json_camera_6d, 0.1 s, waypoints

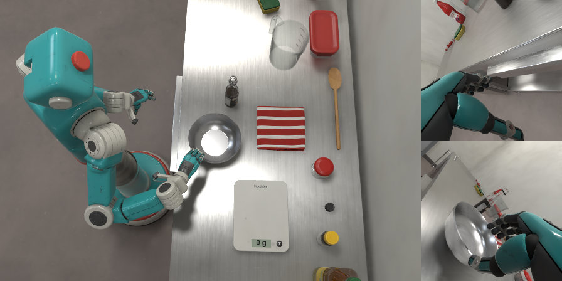R -57 55 1196, 23 -14 96, 40 -89 -22, 40, tips 10 6 82, 14 56 83, 3 56 83, -8 56 80, -18 59 72. L -220 -116 1306, 1 30 96, -73 65 -20, 63, tips 10 8 81, 14 -69 82, 3 -70 83, -8 -70 80, -19 -69 68. Camera 2162, -1 -30 -95
{"right": {"position": [-0.057, 0.055, 1.196], "rotation": [-0.887, -0.438, 0.145, 0.402, -0.889, -0.221], "gripper": 0.040, "thumb": [0.010, 0.006, 0.082], "index": [0.014, 0.056, 0.083], "middle": [0.003, 0.056, 0.083], "ring": [-0.008, 0.056, 0.080], "little": [-0.018, 0.059, 0.072]}, "left": {"position": [-0.220, -0.116, 1.306], "rotation": [0.680, 0.699, -0.221, -0.733, 0.651, -0.197], "gripper": 0.063, "thumb": [0.010, 0.008, 0.081], "index": [0.014, -0.069, 0.082], "middle": [0.003, -0.070, 0.083], "ring": [-0.008, -0.070, 0.080], "little": [-0.019, -0.069, 0.068]}}

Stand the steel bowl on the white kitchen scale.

{"right": {"position": [-0.057, 0.056, 1.198], "rotation": [-0.888, -0.437, 0.145, 0.402, -0.889, -0.221], "gripper": 0.040, "thumb": [0.010, 0.006, 0.082], "index": [0.014, 0.057, 0.083], "middle": [0.003, 0.056, 0.083], "ring": [-0.008, 0.057, 0.080], "little": [-0.018, 0.059, 0.072]}, "left": {"position": [-0.220, -0.115, 1.310], "rotation": [0.680, 0.699, -0.222, -0.733, 0.651, -0.196], "gripper": 0.063, "thumb": [0.010, 0.008, 0.081], "index": [0.014, -0.069, 0.082], "middle": [0.003, -0.070, 0.083], "ring": [-0.008, -0.070, 0.080], "little": [-0.019, -0.069, 0.068]}}
